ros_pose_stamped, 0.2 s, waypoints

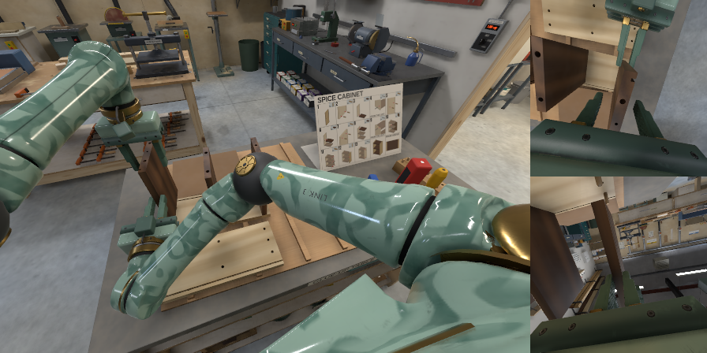R 521 34 1047, 96 -28 -2, 28 96 0, 15. L 582 16 1122, -3 0 -100, 28 96 0, 55. Base. Head -30 45. Camera 113 -40 1452, 61 -35 -71, -50 -87 0
right_pose: {position: {x: 0.5206, y: 0.0343, z: 1.0474}, orientation: {x: 0.100, y: 0.706, z: -0.100, w: 0.694}}
right_gripper: {position: 0.0155}
left_pose: {position: {x: 0.5820, y: 0.0159, z: 1.1217}, orientation: {x: -0.140, y: -0.990, z: -0.001, w: 0.013}}
left_gripper: {position: 0.0546}
base: {forward: 0.0000, left: 0.0000, turn_left: 0.000}
head: {pan: -0.525, tilt: 0.786}

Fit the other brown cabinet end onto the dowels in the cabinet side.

right_pose: {position: {x: 0.5205, y: 0.0341, z: 1.0482}, orientation: {x: 0.100, y: 0.703, z: -0.100, w: 0.697}}
right_gripper: {position: 0.0002}
left_pose: {position: {x: 0.5811, y: 0.0151, z: 1.1200}, orientation: {x: -0.140, y: -0.990, z: -0.001, w: 0.012}}
base: {forward: -0.0001, left: -0.0001, turn_left: 0.000}
head: {pan: -0.522, tilt: 0.785}
